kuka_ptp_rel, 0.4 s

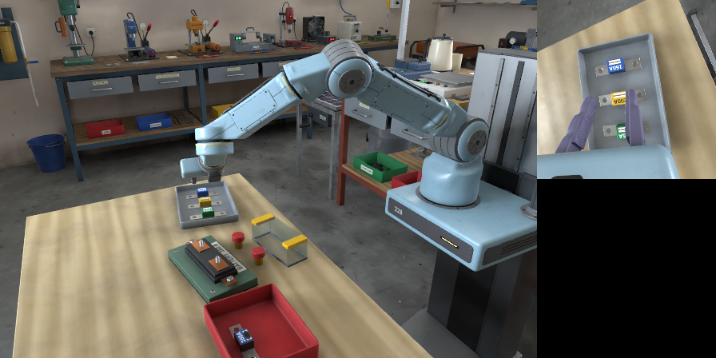R joints 0 56 -25 74 -43 61 -94, 650 -271 938, -11 -65 -75, -98 17 0, 40. Torso joints 527. Base. Camera 946 729 1399, -38 -82 -42, -90 43 -2

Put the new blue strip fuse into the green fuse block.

PTP_REL {A1 2.59, A2 2.80, A3 -0.02, A4 -0.72, A5 0.29, A6 -3.11, A7 1.42}
GRIP(39.3)
